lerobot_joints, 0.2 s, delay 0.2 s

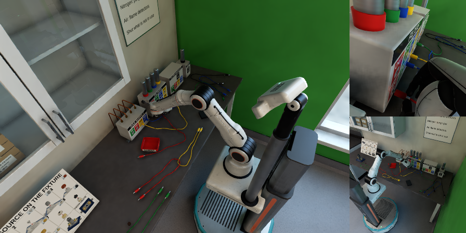R joints 4 39 92 -71 50 122, 755 -174 867, 34 0 -94, 1 -100 0, 0, tips 24 51 155, 25 83 157, 9 62 105, -14 57 94, -30 55 84. Torso joints 508. Base. Camera -6 683 2049, 39 -55 -73, -85 -51 -7
{"j1.pos": 4.1, "j2.pos": 39.1, "j3.pos": 92.1, "j4.pos": -71.4, "j5.pos": 50.0, "j6.pos": 121.6, "grip.pos": 0, "thumb_x.pos": 24.1, "thumb_y.pos": 51.1, "thumb_z.pos": 155.0, "index_x.pos": 25.4, "index_y.pos": 82.8, "index_z.pos": 157.0, "middle_x.pos": 9.1, "middle_y.pos": 61.6, "middle_z.pos": 105.3, "ring_x.pos": -13.7, "ring_y.pos": 57.0, "ring_z.pos": 93.6, "little_x.pos": -30.0, "little_y.pos": 55.0, "little_z.pos": 84.4, "t1.pos": 507.6, "forward.pos": 0.0, "left.pos": 0.0, "turn_left.pos": 0.0}

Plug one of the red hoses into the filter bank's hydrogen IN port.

{"j1.pos": 3.4, "j2.pos": 40.7, "j3.pos": 89.1, "j4.pos": -70.4, "j5.pos": 51.4, "j6.pos": 119.7, "grip.pos": 0, "thumb_x.pos": 26.6, "thumb_y.pos": 66.9, "thumb_z.pos": 146.3, "index_x.pos": 28.9, "index_y.pos": 65.6, "index_z.pos": 147.4, "middle_x.pos": 9.1, "middle_y.pos": 61.6, "middle_z.pos": 101.8, "ring_x.pos": -13.7, "ring_y.pos": 57.0, "ring_z.pos": 90.6, "little_x.pos": -30.0, "little_y.pos": 56.0, "little_z.pos": 82.4, "t1.pos": 507.6, "forward.pos": 0.1, "left.pos": 0.0, "turn_left.pos": 0.0}
